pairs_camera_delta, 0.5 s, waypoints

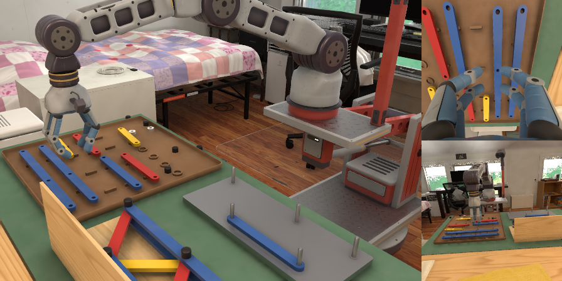R -312 14 967, 0 91 42, -79 26 -56, 30, tips 18 -23 147, 18 23 147, -18 23 147, -18 -23 146. Base. Camera 508, 1 -91 -42

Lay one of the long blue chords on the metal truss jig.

position x=-39 y=+24 z=+36 rotation rx=+0.1 ry=-0.1 rz=+0.2 grip=-1 thumb thumb_x=+0 thumb_y=+0 thumb_z=+0 index index_x=+0 index_y=+0 index_z=+0 middle middle_x=+0 middle_y=+0 middle_z=+0 ring ring_x=+0 ring_y=+1 ring_z=+0
